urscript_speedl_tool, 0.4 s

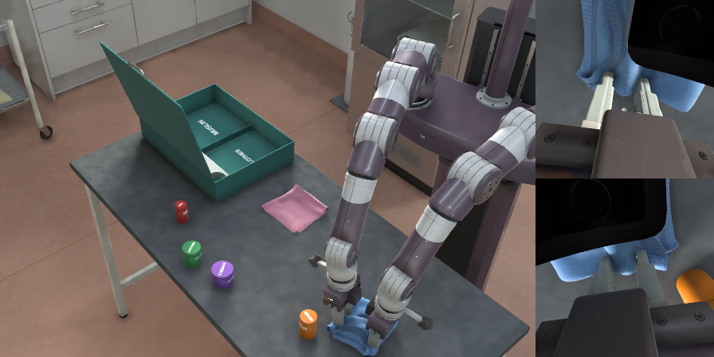R 183 1295 948, 8 100 -5, -60 1 -80, 28. L 263 1296 883, -8 100 6, 60 0 80, 28. Base. Camera 1317, 0 66 75, 100 0 0

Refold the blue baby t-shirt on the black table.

speedl(in_tool([-0.001, 0.000, 0.001, -0.01, -0.01, 0.00]), a=5) # right
rq_move(157) # right
speedl(in_tool([0.001, -0.001, 0.000, 0.01, -0.02, 0.00]), a=5) # left
rq_move(157) # left
set_base([0.000, 0.000, 0.000])
